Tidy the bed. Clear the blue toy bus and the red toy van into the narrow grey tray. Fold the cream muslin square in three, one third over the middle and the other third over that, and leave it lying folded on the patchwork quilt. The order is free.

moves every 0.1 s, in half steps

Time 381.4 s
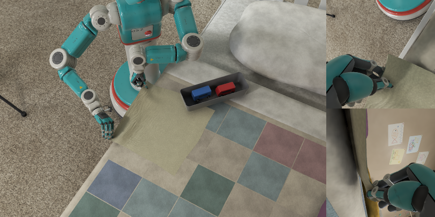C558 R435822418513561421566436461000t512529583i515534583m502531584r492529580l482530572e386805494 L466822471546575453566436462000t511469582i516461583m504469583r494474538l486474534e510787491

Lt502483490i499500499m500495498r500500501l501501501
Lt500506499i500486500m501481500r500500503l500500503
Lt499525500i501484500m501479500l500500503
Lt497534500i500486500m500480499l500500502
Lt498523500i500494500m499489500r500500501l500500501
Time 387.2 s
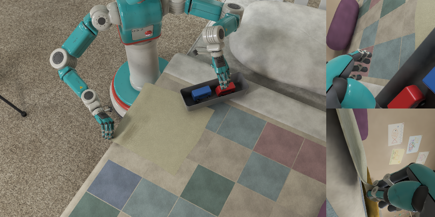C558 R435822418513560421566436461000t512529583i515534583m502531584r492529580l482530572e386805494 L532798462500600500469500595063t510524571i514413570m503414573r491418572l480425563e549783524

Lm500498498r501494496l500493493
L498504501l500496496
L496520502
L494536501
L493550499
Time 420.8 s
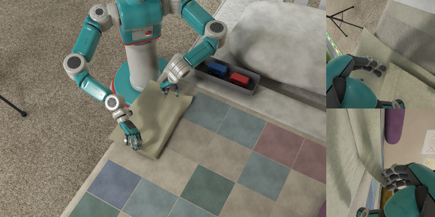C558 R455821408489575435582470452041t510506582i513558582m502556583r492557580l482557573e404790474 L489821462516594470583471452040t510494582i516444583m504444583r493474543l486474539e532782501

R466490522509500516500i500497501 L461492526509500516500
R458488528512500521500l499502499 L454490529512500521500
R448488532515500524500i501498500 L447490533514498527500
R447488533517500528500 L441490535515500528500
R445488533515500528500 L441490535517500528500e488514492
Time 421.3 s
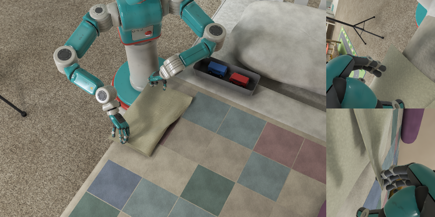C558 R443818415474579444586492450039t510506582i514555583m502556583r492557580l482556573e396783478 L476818470497598481586493450040t510494582i516444583m504444583r493474543l486474539e530786500

R449488529513500525500 L448492532515500524500
R460490524512500521500 L458494528511500519500
R474494516508500514500i499501500 L473494519507500515500
L489496509
hold
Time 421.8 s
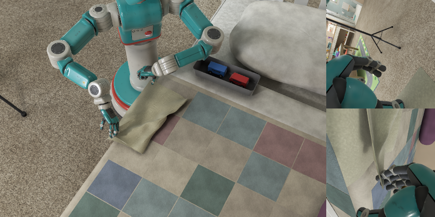C558 R433817420462579451586510450040t510506582i514555583m502556583r492557580l482556573e391780481 L466817476482598490586511450040t510494582i516444583m504444583r493474543l486474539e529788499

hold
L501500502
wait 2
R505484502508502494500t500489500i500513500m500512500r500511500l500511496
R511470500517502488500t500486499i500516498m500514500r500513500
R517458499522502481500i500516496r500511500
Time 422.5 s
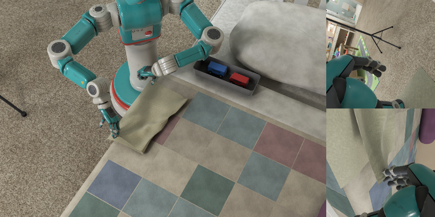C558 R435813419466584458586509450063t510495582i514569582m502567583r492567580l482565569e392778480 L466817476482598490586511450040t510494582i516444583m504444583r493474543l486474539e528788499

R519452498525502478500t500495499l500505497e524478485
R519448498529502476500e527478486
R519448498529502476500e532478484
R521450497529502476500i501502498l499502499e537484484
R519452498529502476500
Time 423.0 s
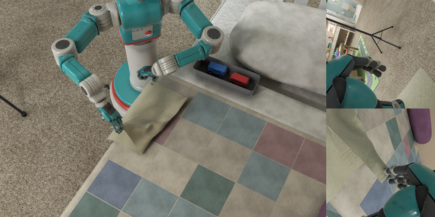C558 R440800418486597482586503450063t510492581i514572581m502570583r492570580l482568568e398773477 L466817476482598490586511450040t510494582i516444583m504444583r493474543l486474539e528788499

R518460501523500479500i500501499
R514468502517500484500i500501499
R508482503509500491500i500501499
Ri500501499
R499498503
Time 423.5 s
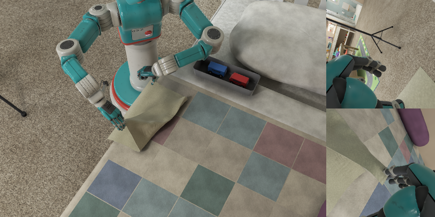C558 R443795418496600492586500450063t510492581i514570582m502570583r492570580l481569568e403771474 L466817476482598490586511450040t510494582i516444583m504444583r493474543l486474539e528788499

hold
hold
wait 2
L506492484
L512486464
L517482444
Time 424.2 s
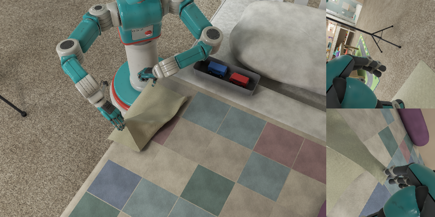C558 R443795418496600492586500450063t510492581i514570582m502570583r492570580l481569568e404771474 L468816472482598490586511450040t510494582i516444583m504444583r493474543l486474539e527787498

L519484435
L518496428
L519510430
L516522443
Ri500501500 L514532457
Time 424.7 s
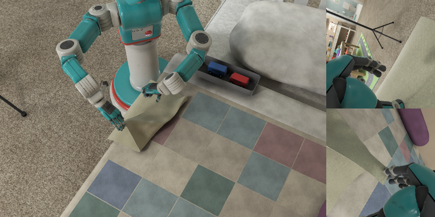C558 R443795418496600492586500450063t510492581i514570582m502570583r492570580l481569568e403771474 L472817454482598490586511450040t510494582i516444583m504444583r493474543l486474539e515786492

L507536477
L504534494
L502526504
Ri500499500 L501516506
L501506506
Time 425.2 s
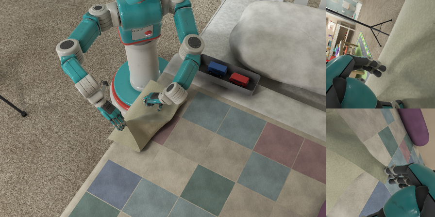C558 R443795418496600492586500450063t510492581i514571582m502570583r492570580l481569568e403771474 L473824450482598490586510450041t509495582i516444583m504444583r493474543l486474539e510789491

hold
Lt502499501
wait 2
Ri499499500
Lt503500500
hold
Ri500498500
Ri500497501
Ri500496501 Lt503500501
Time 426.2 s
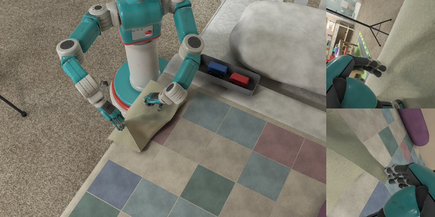C558 R443795418496600492586500450063t510492581i514567582m502570583r492570580l481569568e404771474 L473824450483598490586510450040t509494582i516444583m504444583r493474543l486474539e510789491

Ri500496501 Lt504500501
Ri500496501
Ri500497501
Ri500497501
hold
hold
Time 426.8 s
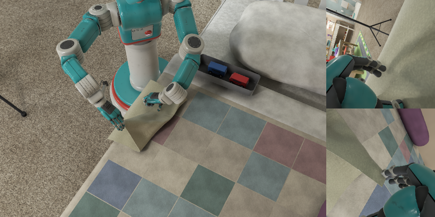C558 R442795418496600492586500450063t510492581i514561584m502570583r492570580l481569568e404771474 L473824450483598490586510450040t509494582i516444583m504444583r493474543l486474539e510789491

hold
Lt505499500
hold
Ri500501500
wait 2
R503492503i500501500
R505486502
R507480501i499501499
R506478499i499501499
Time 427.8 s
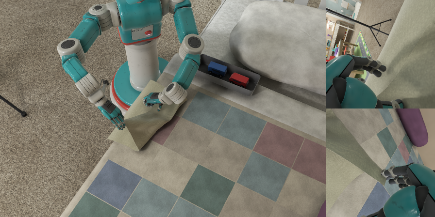C558 R443793418496600492586500450063t510492581i514562584m502570583r492570580l481569568e405770474 L473824450483598490586510450040t509494582i516444583m504444583r493474543l486474539e510789491

R506476499i499502499 Lt506500500
R510474498
R517476494496502502500i498501500
R525478491493502503500i497500500
R532482488489502505500i496499500 Lt509500501
